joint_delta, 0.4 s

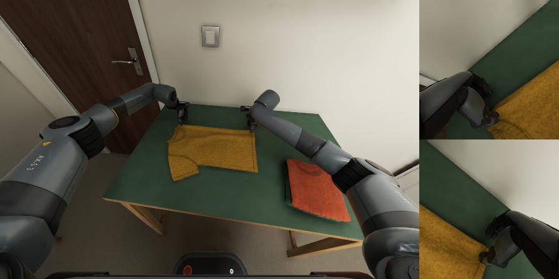R joints 50 45 -47 85 41 -73 52, 702 -222 36, -10 1 -100, 98 -16 -10, 41, tips 17 18 124, 26 76 125, 6 75 124, -15 76 121. L joints 75 39 -72 42 -97 52 -169, 756 152 35, -10 2 -100, -98 16 10, 41, tips 17 -18 123, 26 -75 125, 6 -76 125, -15 -76 121. Torso joints 530. Base. Head 0 46. Camera 132 0 526, 70 0 -72, 0 -100 0

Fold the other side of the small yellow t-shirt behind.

R508529504547497485519500t500500500i500500500m500500501r500500500 L517546496574481501546501t500500500i500500500m500500500r500500500 T499 B500500500 E499500
